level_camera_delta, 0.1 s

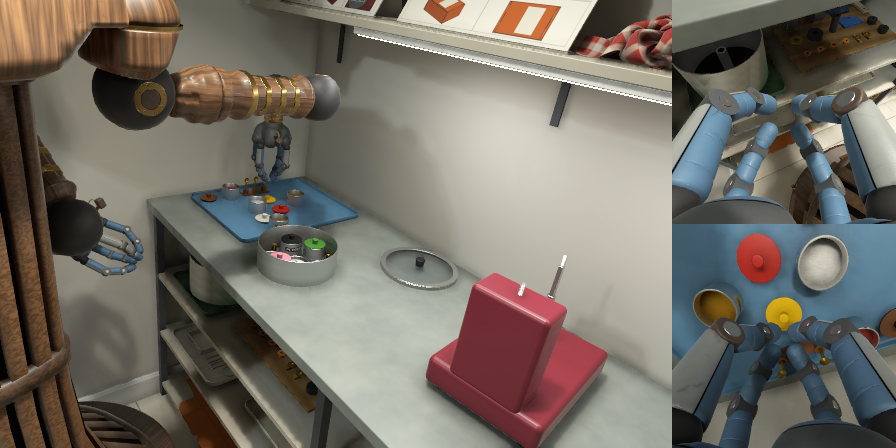R -151 576 1566, -1 100 -1, -88 0 48, 17, tips 0 -18 179, 19 0 179, 0 18 179, -18 0 179. L -472 732 1217, 84 49 23, 52 -60 -61, 29, tips 0 25 178, 24 0 178, 0 -24 178, -24 0 178. Base. Camera 1495, 5 42 91, 99 -12 0

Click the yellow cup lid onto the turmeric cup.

R500507500501500499503t500497500i502500500m500502500r498500500 L500500501500500500501i500500500m500500500r500500500 B500500500
